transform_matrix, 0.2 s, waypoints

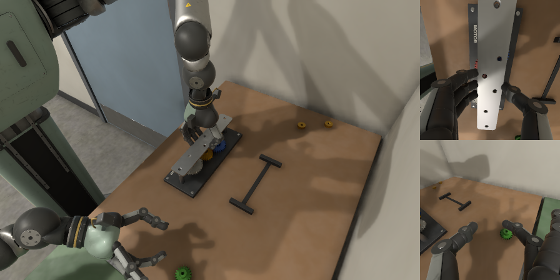R 547 -26 957, 75 54 -39, 58 -81 0, 44, tips 0 -32 145, 23 102 129, 0 30 147, -23 102 129. L 455 275 932, -1 -1 -100, 100 -1 -1, 40, tips 0 29 144, 23 -28 146, 0 -28 146, -23 -28 146. Base. Camera 783 -139 1527, -39 53 -75, 83 55 -5
right matrix: 0.315 0.581 0.750 0.547 0.222 -0.814 0.537 -0.026 0.923 -0.002 -0.386 0.957; gripper: 0.044; thumb: 0.000 -0.032 0.145; index: 0.023 0.102 0.129; middle: 0.000 0.030 0.147; ring: -0.023 0.102 0.129
left matrix: 0.013 1.000 -0.015 0.455 1.000 -0.013 -0.009 0.275 -0.009 -0.015 -1.000 0.932; gripper: 0.040; thumb: 0.000 0.029 0.144; index: 0.023 -0.028 0.146; middle: 0.000 -0.028 0.146; ring: -0.023 -0.028 0.146
base: 0.000 0.000 0.000

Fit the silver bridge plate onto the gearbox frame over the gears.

right gripper: 0.045
left matrix: 0.013 1.000 -0.014 0.455 1.000 -0.013 -0.008 0.275 -0.009 -0.014 -1.000 0.927; gripper: 0.025; thumb: 0.000 0.004 0.135; index: 0.023 -0.014 0.142; middle: 0.000 -0.012 0.143; ring: -0.023 -0.012 0.142
